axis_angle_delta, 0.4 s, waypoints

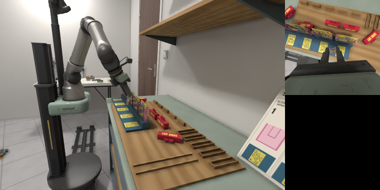R 366 -416 177, 47 17 -87, 35 -94 0, 22. Base. Camera 231 -1134 364, 28 93 -26, 96 -28 3

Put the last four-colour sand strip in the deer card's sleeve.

position: 4.2 6.9 1.9; rotation: 0.17 -0.71 -0.69 24.0; gripper: 1.2
base: 0.0 0.0 0.0
